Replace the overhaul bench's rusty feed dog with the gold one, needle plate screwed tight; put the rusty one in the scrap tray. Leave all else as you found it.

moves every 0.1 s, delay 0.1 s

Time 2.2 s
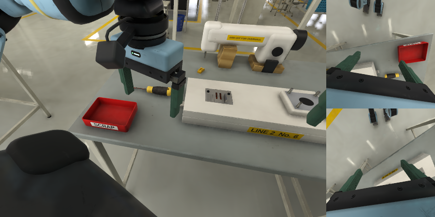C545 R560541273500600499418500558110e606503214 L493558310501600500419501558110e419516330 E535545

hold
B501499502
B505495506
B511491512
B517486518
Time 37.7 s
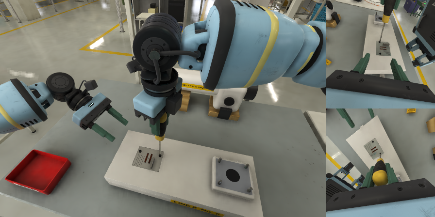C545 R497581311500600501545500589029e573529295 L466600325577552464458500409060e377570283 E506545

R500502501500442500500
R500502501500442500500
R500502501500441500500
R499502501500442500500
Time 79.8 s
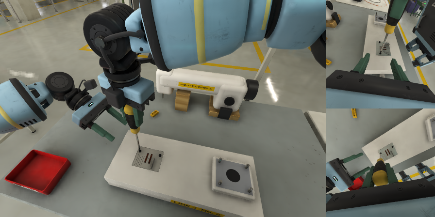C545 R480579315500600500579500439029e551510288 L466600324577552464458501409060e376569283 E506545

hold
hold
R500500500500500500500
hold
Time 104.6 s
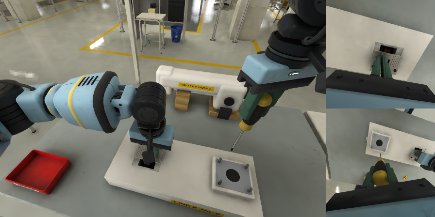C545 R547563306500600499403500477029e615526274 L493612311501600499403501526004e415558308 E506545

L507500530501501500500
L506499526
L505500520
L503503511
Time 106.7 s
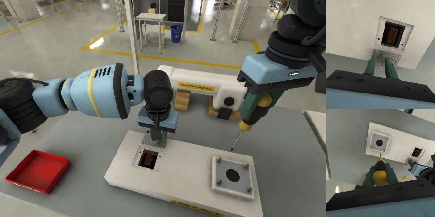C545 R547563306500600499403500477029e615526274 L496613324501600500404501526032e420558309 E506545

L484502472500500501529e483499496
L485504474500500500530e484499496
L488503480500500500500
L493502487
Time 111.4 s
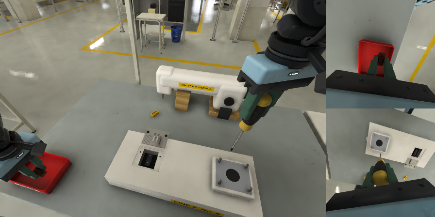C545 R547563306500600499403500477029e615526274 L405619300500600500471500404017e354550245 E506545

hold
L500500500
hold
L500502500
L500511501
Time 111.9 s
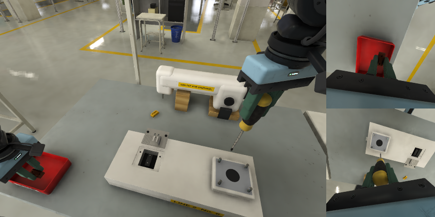C545 R547563306500600499403500477029e615526274 L403620299500600500474500403017e353549243 E506545

L501521503
L501524503
L500522502
L500517500
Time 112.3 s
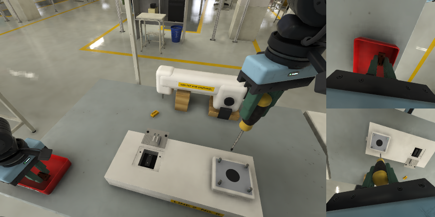C545 R547563306500600499403500477029e615526274 L404628300500600500474500403017e354551245 E506545

L501511500
L500505500
hold
hold
L500500500
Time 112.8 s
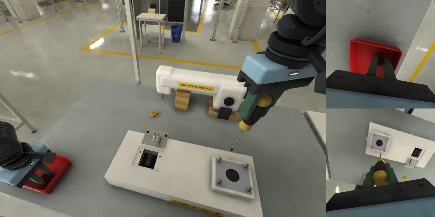C545 R547563306500600499403500477029e615526274 L404632301500600500474500403017e354552247 E506545

hold
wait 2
L500500500500500500515
hold
hold
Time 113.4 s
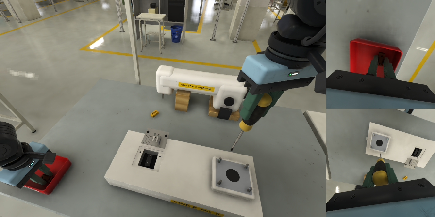C545 R547563306500600499403500477029e615526274 L404632300500600500474500403023e354552247 E506545

hold
L500496500
L499484500
L501474502
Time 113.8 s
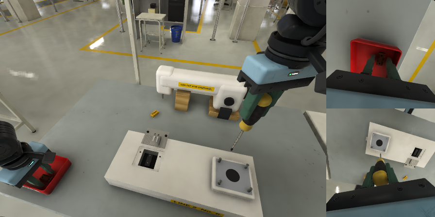C545 R547563306500600499403500477029e615526274 L404630300500600500474500403032e354552247 E506545

L505471504500503499500
L514473512500509499512
L529479525501520499500
L541485536502529499516
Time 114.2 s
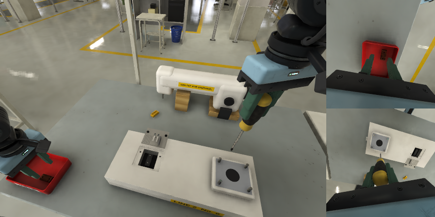C545 R547563306500600499403500477029e615526274 L408618304501600501464501407043e354551248 E506545

L546489540502533499500
L548490541502533500505e528508556
L549491540503534500500e532504553
L548492540503534499500e534502548
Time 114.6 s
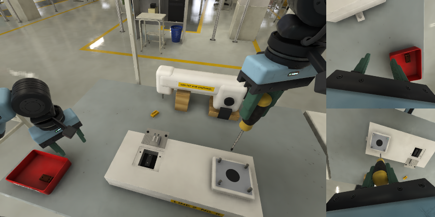C545 R547563306500600499403500477029e615526274 L428613321502600503424504435058e364555270 E506545

L548496541503534499500
L548498541504534500500
L548500541504533500500
L548502541504533500503
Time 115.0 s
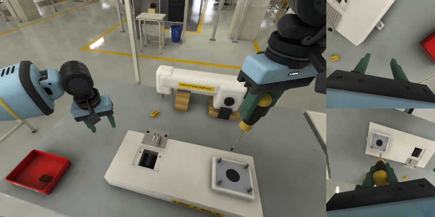C545 R547563306500600499403500477029e615526274 L450612339505600506402506481058e381557290 E506545

L548505541504534500500
L547507541505534501500
L547510540505533501500e553501522
L546511539505532501500e555500518
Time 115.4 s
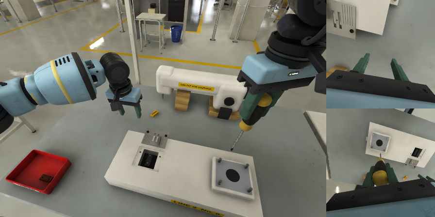C545 R547563306500600499403500477029e615526274 L471614356508599508405505532061e403559304 E506545

L543511537505530501500
L534512531504525500500
L520515519503515500500
L508514508502505500500
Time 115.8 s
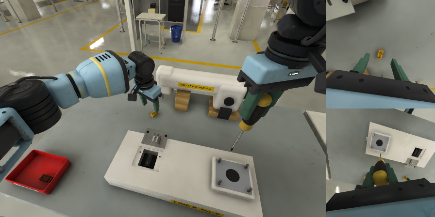C545 R547563306500600499403500477029e615526274 L488619371510599510426501568061e427560310 E506545

L501508503501501500500
hold
hold
L501510503500499500481
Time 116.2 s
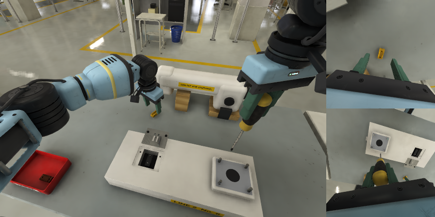C545 R547563306500600499403500477029e615526274 L490622372510599511428500569061e431561310 E506545

L502518505500498500473
L502519505500498500500
L501516504500499500492
L501514502
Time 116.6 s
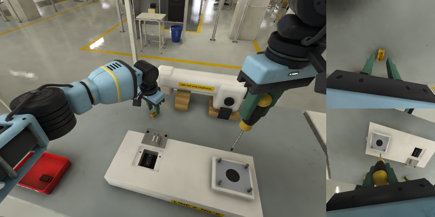C545 R547563306500600499403500477029e615526274 L490628374510599511427500568032e434564310 E506545

L502512501
L501507500
hold
hold
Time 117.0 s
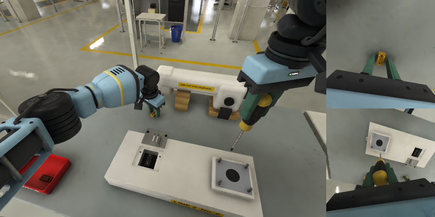C545 R547563306500600499403500477029e615526274 L491633374510599511426500568032e437567309 E506545

L499500501500500500468
hold
hold
hold
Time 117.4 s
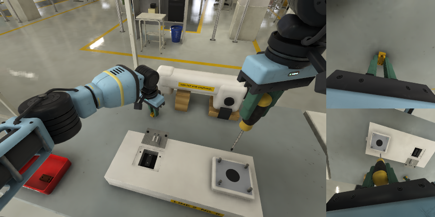C545 R547563306500600499403500477029e615526274 L491633374510599511426500568017e437567309 E506545

hold
hold
L500486499
L500471498
L498460496500499500500e487478504
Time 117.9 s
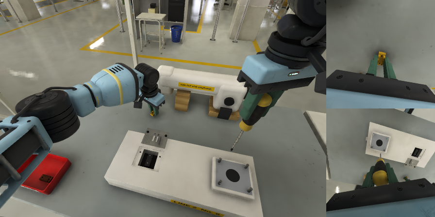C545 R547563306500600499403500477029e615526274 L491628374510599511426500568017e436566309 E506545

L498459491500498500500e484477503
L498464481500496500500e476482501
L498475468499493500500e471489499
L497485455499490500500e467494496
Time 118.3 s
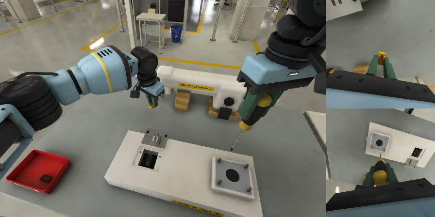C545 R547564306500600499403500477029e615526274 L490613368510599512423500564017e428557310 E506545

L497490446500488500500
L497495441500487500500
L498498441499487500500
L498499442499487500500e482501495
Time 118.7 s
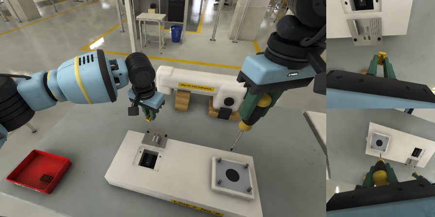C545 R547564306500600499403500477029e615527274 L488609344508599514413500549017e414556308 E506545

L498501443499487500500e487500496
L499502448499489500500
L501503455500490500500
L503505463500492500500
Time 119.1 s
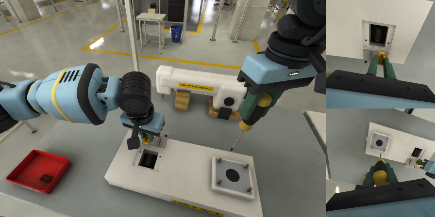C545 R547563306500600499403500477029e615526274 L487609321505599515406500533017e408557306 E506545

L504506471499494500500
L502509483499496500500
L501511493
L500508499
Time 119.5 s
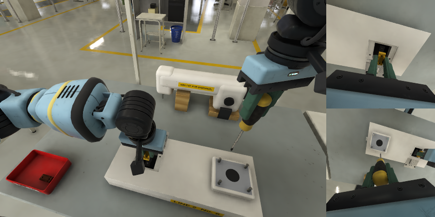C545 R547563306500600499403500477029e615526274 L488612310504599514403500525017e409560306 E506545

hold
hold
hold
L500504500
L499508500500501501500
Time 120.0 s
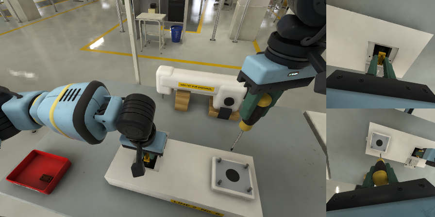C545 R547563306500600499403500477029e615526274 L488614311504599514403500525017e409561306 E506545

L499509500
L500508500
L500506500
L500504500
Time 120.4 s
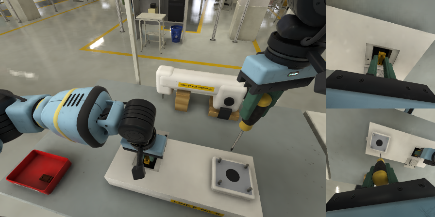C545 R547563306500600499403500477029e615526274 L488618311503599514403499526017e409563306 E506545

L500504500
L500504500
L500503500
hold
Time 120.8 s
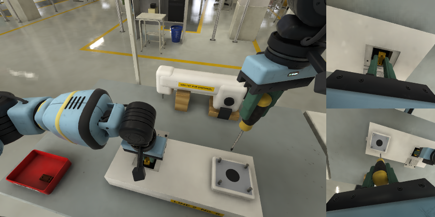C545 R547563306500600499403500477029e615526274 L488619311503599514403500526017e409564305 E506545

hold
hold
L500502500
L500503500e500498500
L500503499e500498501
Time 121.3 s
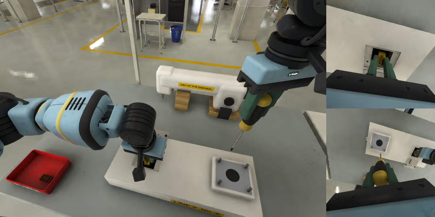C545 R547563306500600499403500477029e615526274 L488620311503599514403500526017e409564305 E506545

L500501500501500500510
L500500500500500500507
L500500500
hold
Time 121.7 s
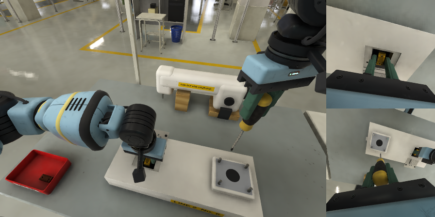C545 R547563306500600499403500477029e615526274 L488620310503599514403500526024e409563305 E506545

L500498500
L500490500
L500482500500500500507
L501480502
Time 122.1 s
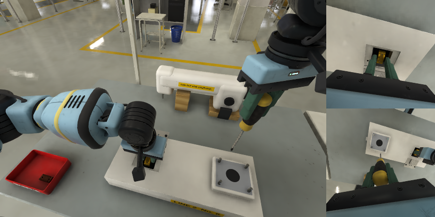C545 R547563306500600499403500477029e615526274 L488617310503599514403500526024e409563306 E506545

L504482506498500500537
L510487517495500501500
L515492526493500502540
L517495529492500502540
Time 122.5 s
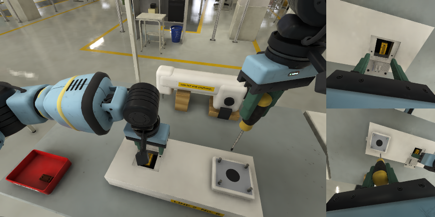C545 R547563306500600499403500477029e615526274 L491611316502600509403500526066e412559307 E506545

L516496528493500502530
L510500518496500501500
L505504509498500501500
hold
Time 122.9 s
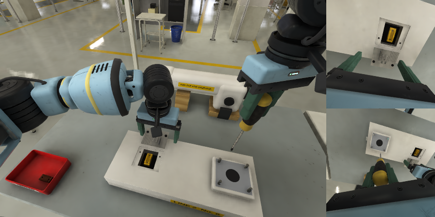C545 R547563306500600499403500477029e615526274 L497610325500600500403500526103e421558309 E506545

hold
L500501500
hold
hold
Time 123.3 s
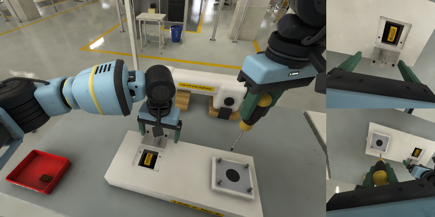C545 R547563306500600499403500477029e615526274 L497611326499600500404499526103e422558309 E506545

hold
L500505499500500499460
L500511499500500499460e498503499
L500514500500500500460e499504499
L500512500500499500460e500505499
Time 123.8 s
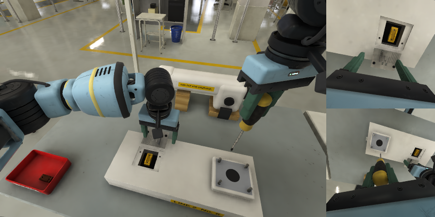C545 R547563306500600499403500477029e615526274 L497613325500600500404500526081e421559309 E506545

L500508499500500500460
L500502500500500500470
L500500500
L500500500500500500477
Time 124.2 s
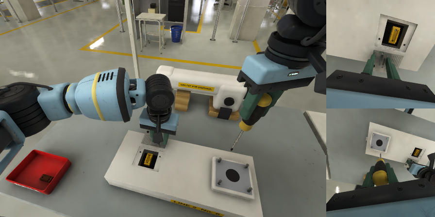C545 R547563306500600499403500477029e615526274 L497617325500600500403500526023e421561309 E506545

hold
hold
hold
hold
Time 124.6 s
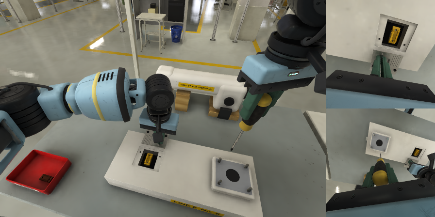C545 R547563306500600499403500477029e615526274 L497617325500600500403500526004e421561309 E506545

hold
L500497500
L500495500
L500493500
L500492499
L499490497
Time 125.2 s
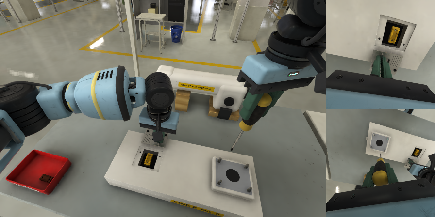C545 R547563306500600499403500477029e615526274 L497615325500600500403500526004e421560309 E506545

L498491494
L496494484
L493498474
L492500470
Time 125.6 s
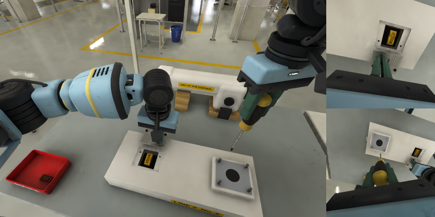C545 R547563306500600499403500477029e615526274 L496612322500600500403500526004e420559309 E506545

L492500470e490500498
L493500473e492499498
L494501478e494501498
L497503487
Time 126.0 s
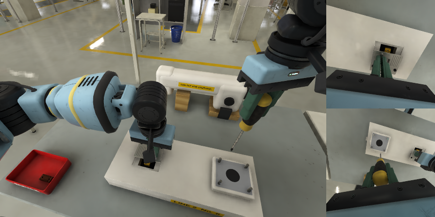C545 R547563306500600499403500477029e615526274 L493612309500600500403500526004e415560308 E506545

L499506495
L500506500
L500506501
L500504500
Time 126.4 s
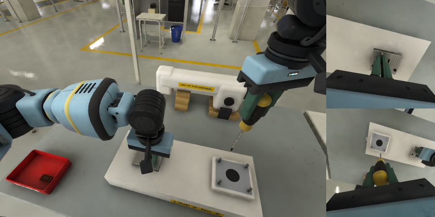C545 R547563306500600499403500477029e615526274 L492614306500600500403500526004e414561308 E506545

L500502500
hold
hold
L500500500
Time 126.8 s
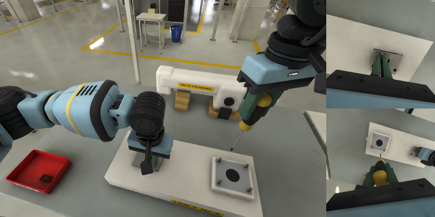C545 R547563306500600499403500477029e615526274 L492615306500600500403500526004e414562307 E506545

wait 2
L500500500
L500501500
L500502500
L500502500
L500501499
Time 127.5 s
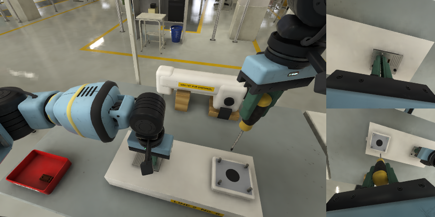C545 R547563306500600499403500477029e615526274 L492616306500600500403500526004e414562307 E506545

hold
L500500499
hold
L500501500
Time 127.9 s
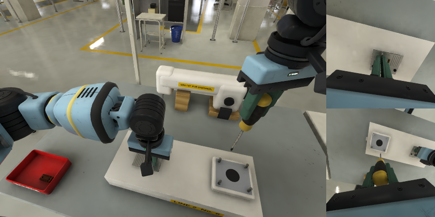C545 R547563306500600499403500477029e615526274 L492617306500600500403500526004e414563307 E506545

L500502500
hold
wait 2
L500500500
L500501500500500500516
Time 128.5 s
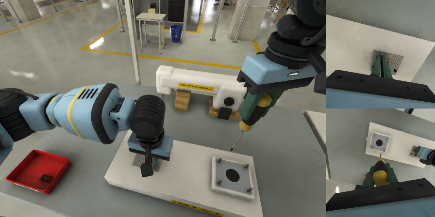C545 R547563306500600499403500477029e615526274 L492617306500600500403500526004e414563307 E506545

hold
hold
hold
L500499500500500500512
